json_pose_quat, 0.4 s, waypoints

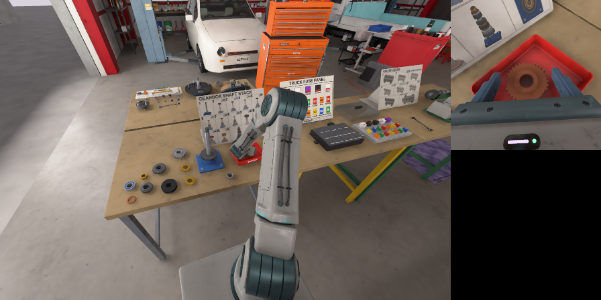R 638 -226 44, 59 -48 -65, -63 -78 0, 89. Camera 2 123 723, 68 -23 -69, -33 -95 0
{"arm": {"position": [0.638, -0.226, 0.044], "rotation": [0.140, 0.855, -0.304, 0.396], "gripper": 0.089}}

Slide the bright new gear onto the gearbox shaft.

{"arm": {"position": [0.638, -0.226, 0.207], "rotation": [0.140, 0.855, -0.305, 0.395]}}
